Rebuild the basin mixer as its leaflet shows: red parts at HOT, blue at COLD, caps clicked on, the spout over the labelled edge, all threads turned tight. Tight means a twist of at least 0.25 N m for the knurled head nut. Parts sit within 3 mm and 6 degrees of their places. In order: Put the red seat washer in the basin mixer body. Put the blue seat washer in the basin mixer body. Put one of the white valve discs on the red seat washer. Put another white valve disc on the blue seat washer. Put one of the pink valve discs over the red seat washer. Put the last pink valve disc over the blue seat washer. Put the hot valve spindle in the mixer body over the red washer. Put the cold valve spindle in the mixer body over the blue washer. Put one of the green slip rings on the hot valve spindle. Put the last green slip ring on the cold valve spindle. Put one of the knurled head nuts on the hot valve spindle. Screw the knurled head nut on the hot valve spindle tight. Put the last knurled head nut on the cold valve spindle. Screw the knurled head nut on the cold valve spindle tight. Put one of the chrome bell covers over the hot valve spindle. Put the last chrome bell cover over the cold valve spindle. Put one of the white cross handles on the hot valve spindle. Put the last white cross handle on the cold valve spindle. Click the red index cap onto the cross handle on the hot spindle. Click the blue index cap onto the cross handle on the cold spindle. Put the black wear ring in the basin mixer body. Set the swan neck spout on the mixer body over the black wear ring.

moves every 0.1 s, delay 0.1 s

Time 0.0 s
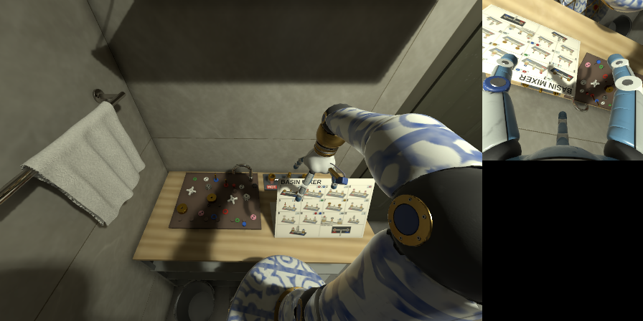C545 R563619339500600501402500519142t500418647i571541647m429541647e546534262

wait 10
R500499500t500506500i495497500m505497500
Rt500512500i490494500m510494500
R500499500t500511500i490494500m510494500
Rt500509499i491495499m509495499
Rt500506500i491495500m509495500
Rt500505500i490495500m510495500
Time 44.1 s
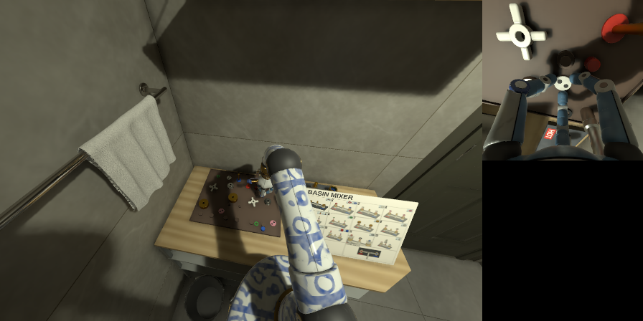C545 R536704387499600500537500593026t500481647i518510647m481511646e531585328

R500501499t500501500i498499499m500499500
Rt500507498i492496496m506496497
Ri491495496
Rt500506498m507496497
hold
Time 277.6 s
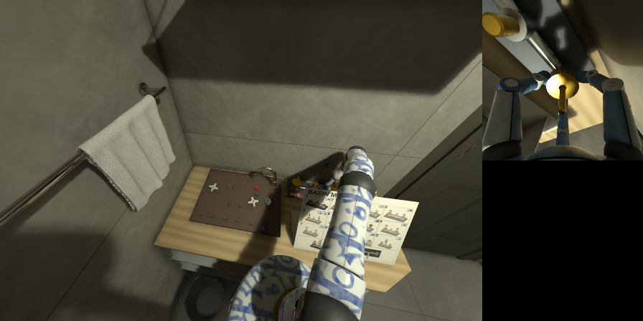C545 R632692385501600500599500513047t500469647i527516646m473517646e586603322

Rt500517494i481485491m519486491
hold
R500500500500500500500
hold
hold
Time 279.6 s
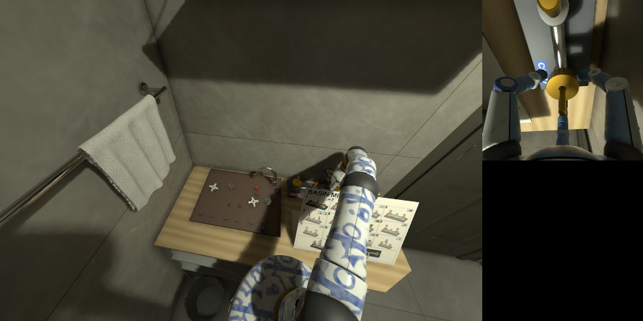C545 R632692385500600500558500582059t500463647i532519646m468520646e589603321

R500499500500446500500t500499500i501500500
R500500500501446500500
R500499499501445500500
R500499500500445500500
R501500500500446500500
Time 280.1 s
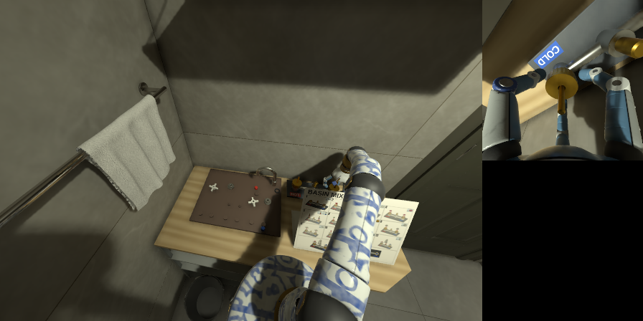C545 R632691385500600500462500592060t500462647i533519646m467519646e591603319

R500500500500446500500
R500499500501446500500
R500500500501446500500
R500500500500445500500
R500500499500445500500
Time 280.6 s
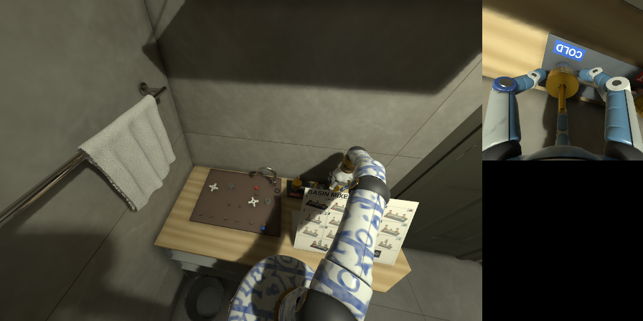C545 R632692385500600500401500517060t500462647i533519646m467519646e594604318

R500500499501446500500
R500500500501446500500
R500499500500450500500
R500500500500468500500
hold
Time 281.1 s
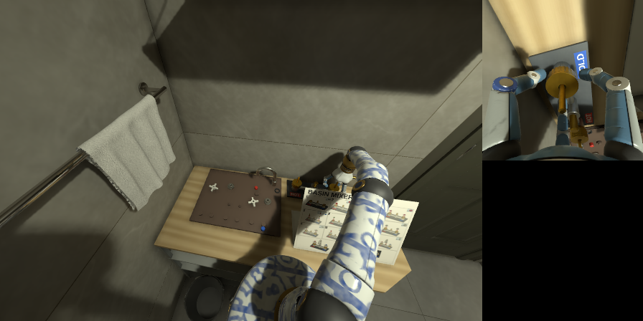C545 R632692385500600500422500438060t500462647i533519646m467519646e596605316

hold
hold
R500499500t500505500i496498500m504498500
R500499500500501500500
R500500500500507500500t500505500i496498500m504498500
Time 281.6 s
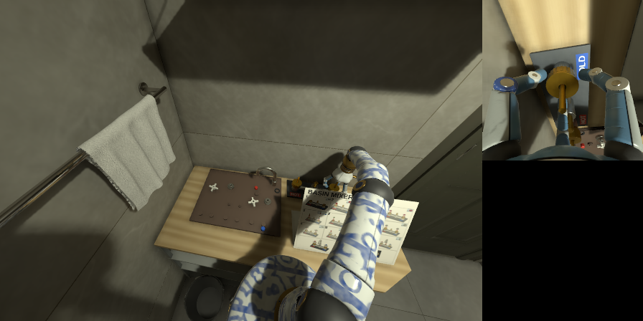C545 R632692385500600500424500435054t500466647i530517646m469518646e596605316

R500500500500515500500t500505500i496498500m504498500
R500500500500531500500t500500499i496498500m504498500
R499500500500546500500t500500499i500501500m504498500
R499500500499553500500t500505499i495498499m503497499
R500500500499554500500t500513497i487494496m510493496
